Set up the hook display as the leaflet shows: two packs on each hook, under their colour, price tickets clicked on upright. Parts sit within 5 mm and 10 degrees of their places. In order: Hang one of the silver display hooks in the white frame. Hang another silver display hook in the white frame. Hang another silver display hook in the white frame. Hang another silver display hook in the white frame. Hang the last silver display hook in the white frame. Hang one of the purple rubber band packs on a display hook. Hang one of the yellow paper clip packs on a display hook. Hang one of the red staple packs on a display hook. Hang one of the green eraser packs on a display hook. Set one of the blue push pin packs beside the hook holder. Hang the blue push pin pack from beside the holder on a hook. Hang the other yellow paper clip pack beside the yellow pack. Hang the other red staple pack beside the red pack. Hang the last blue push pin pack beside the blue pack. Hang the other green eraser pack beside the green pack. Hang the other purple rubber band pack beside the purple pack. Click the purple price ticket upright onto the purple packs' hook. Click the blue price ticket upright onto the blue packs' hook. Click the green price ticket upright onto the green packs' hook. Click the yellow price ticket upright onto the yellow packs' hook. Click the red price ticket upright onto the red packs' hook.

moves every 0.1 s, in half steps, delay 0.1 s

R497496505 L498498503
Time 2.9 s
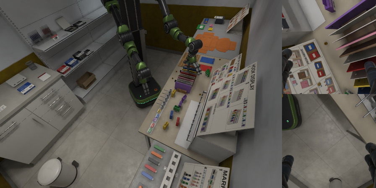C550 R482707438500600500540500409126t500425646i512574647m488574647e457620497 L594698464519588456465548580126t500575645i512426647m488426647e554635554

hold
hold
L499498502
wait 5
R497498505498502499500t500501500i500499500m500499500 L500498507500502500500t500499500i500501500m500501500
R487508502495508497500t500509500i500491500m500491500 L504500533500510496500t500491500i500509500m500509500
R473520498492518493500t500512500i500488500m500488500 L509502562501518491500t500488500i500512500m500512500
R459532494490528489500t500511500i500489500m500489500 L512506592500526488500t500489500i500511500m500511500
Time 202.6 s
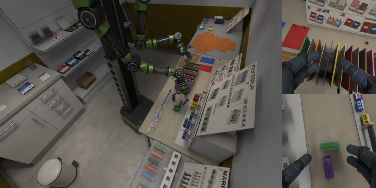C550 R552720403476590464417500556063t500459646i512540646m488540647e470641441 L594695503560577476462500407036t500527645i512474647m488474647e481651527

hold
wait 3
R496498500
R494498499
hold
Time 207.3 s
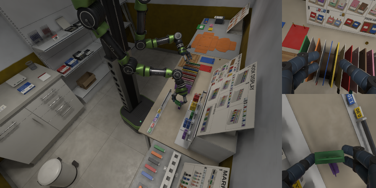C550 R549712397486598486434501575044t500470645i512531646m488531647e462644438 L594695503560577476462500407036t500527645i512474647m488474647e481651527

R494450494525534478500
R494450494525536478500
R497448493524536480500
R497450493523536481500
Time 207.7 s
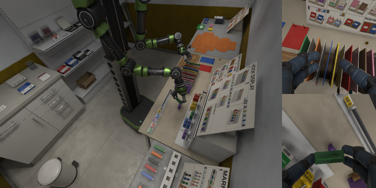C550 R549704397498600503451497587044t500470645i512531646m488531647e459646436 L594695503560577476462500407036t500527645i512474647m488474647e481651527

R497450493523536481500
R496450495523538481500
R494450494525538482500
R494450494524538484500
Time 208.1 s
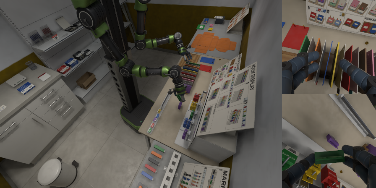C550 R549695396511598515470489595044t500470645i512531646m488531647e457646435 L594695503560577476462500407036t500527645i512474647m488474647e481651527

R494450494524538484500
R495450497523540486500
R495450497523540486500
R495450497524540484500
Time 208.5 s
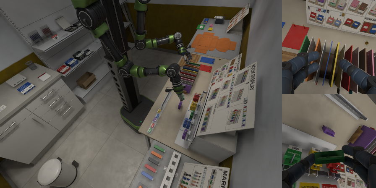C550 R549687395525594524491477597044t500470645i512531646m488531647e455646433 L594695503560577476462500407036t500527645i512474647m488474647e481651527

R496450495524538484500
R496450495524538484500
R495450497522538483500
R495450497522538483500
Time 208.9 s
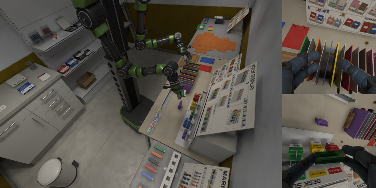C550 R549679395540587529510464593044t500470645i512531646m488531647e454647432 L594695503560577476462500407036t500527645i512474647m488474647e481651527

R494452499523540486500
R493454500523540486500t500515497i500485497m500485497
R489460503523540486500
R482466506524538484500
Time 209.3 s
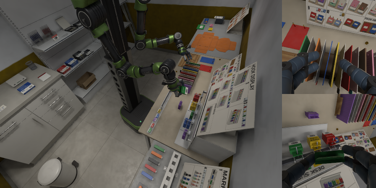C550 R549670394555579529527451583044t500470645i512531646m488531647e452647432 L594695503560577476462500407036t500527645i512474647m488474647e481651527

R475474511523538486500
R466482517524538487500
R461488521524540487500
R457494525524540487500
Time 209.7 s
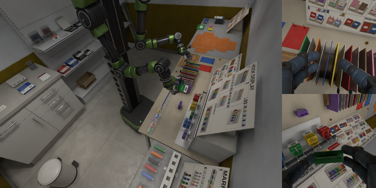C550 R546665396567570525540438568044t500469645i512530646m488530647e446649434 L594695503560577476462500407036t500527645i512474647m488474647e481651527

R454498526523540488500
R453500528523540488500
R454500521525540489500
R458500512525540489500
